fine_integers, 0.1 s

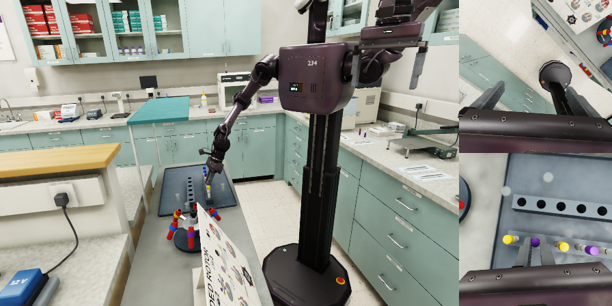R 387 -365 93, 39 -17 -91, -40 -92 0, 14. L 421 353 608, 0 0 -100, 0 -100 0, 110. Base. Camera 1098 518 684, -66 -66 -36, -70 72 -5
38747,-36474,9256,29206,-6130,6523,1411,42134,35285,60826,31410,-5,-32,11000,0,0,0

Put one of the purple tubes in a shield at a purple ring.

38769,-36436,9485,29206,-6130,6532,762,42135,35282,60826,31407,-4,-15,11000,-2,0,-1
